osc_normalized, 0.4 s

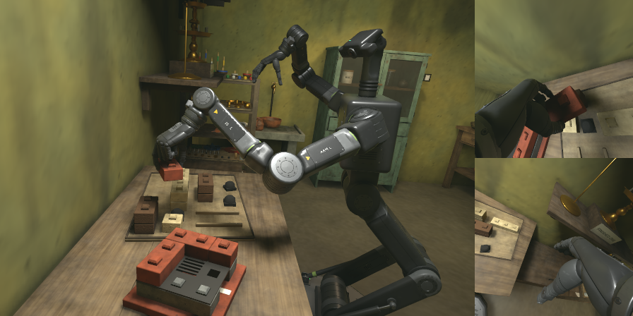R 406 -162 1240, 0 0 -100, 100 0 0, 96, tips 15 -12 123, 21 106 124, 4 106 125, -13 107 122, -28 104 102. L 602 408 1003, 0 0 -100, -78 -63 0, 33, tips 14 -14 124, 16 -80 126, 6 -45 63, -10 -42 56, -22 -42 51. Base. Camera 228 1212 1324, 19 -93 -31, -97 -23 8

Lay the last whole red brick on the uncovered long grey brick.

[0.000, 0.003, 0.000, 0.000, 0.000, 0.000, -1.00, 0.000, 0.000, 0.000, 0.000, 0.000, 0.000, 0.000, 0.000, 0.000, 0.000, 0.000, 0.000, 0.000, 0.000, 0.000, -0.225, 0.549, -0.015, 0.002, -0.007, 0.272, 0.62, -0.001, -0.001, 0.000, 0.000, 0.000, 0.000, 0.000, 0.000, 0.000, 0.000, 0.000, 0.000, 0.000, 0.000, 0.000, 0.000, 0.000, 0.000]
